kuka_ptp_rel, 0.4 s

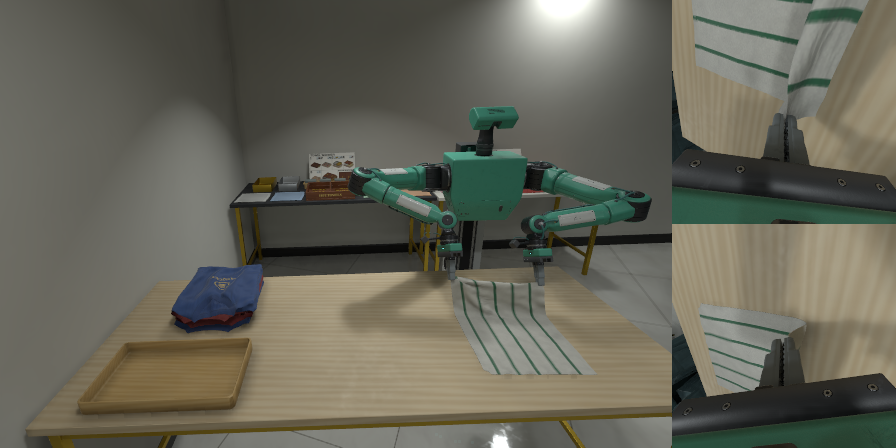R joints 104 55 -119 124 -119 61 156, 554 -243 140, 43 4 -90, -88 -21 -43, 2. L joints 85 29 -97 113 55 -84 3, 575 68 127, 44 4 -90, -90 -7 -44, 3. Torso joints 640. Base. Camera 1747 -588 797, -94 -6 -35, -5 100 -3

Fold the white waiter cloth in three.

R: PTP_REL {A1 -7.26, A2 2.11, A3 1.08, A4 3.02, A5 -4.79, A6 1.31, A7 0.66}
R: GRIP(0.4)
L: PTP_REL {A1 -3.62, A2 -0.37, A3 -1.98, A4 2.50, A5 -2.23, A6 -0.13, A7 3.61}
L: GRIP(0.3)
